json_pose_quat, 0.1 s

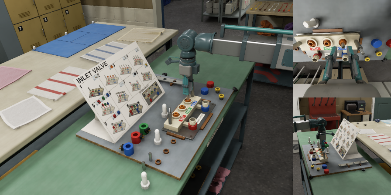R 678 57 119, 0 0 -100, 0 -100 0, 30. Camera 288 939 709, 48 -69 -54, -85 -52 -9
{"arm": {"position": [0.678, 0.057, 0.119], "rotation": [0.001, 1.000, 0.000, 0.002], "gripper": 0.030}}

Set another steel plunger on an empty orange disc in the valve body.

{"arm": {"position": [0.677, 0.093, 0.148], "rotation": [0.001, 0.999, 0.033, 0.002], "gripper": 0.032}}
